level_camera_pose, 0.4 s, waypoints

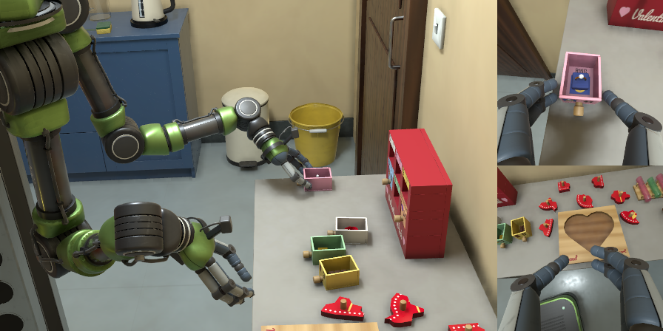R -54 719 839, 64 76 -4, -6 0 -100, 32, tips 0 -25 145, 12 24 146, -12 24 146. L 105 886 1473, 69 72 -2, -2 0 -100, 67, tips 0 43 146, 12 -41 147, -12 -41 147. Base. Camera 920, -3 50 87, 100 6 0
R487680460564576496494500400032t500500500i500500500m500500500 L526722618569572498498500400067t500500500i500500500m500500500 B500500500

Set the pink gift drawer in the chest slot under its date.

Rt500499500 L527722618569572498498500400054t500493500i500506500m500506500
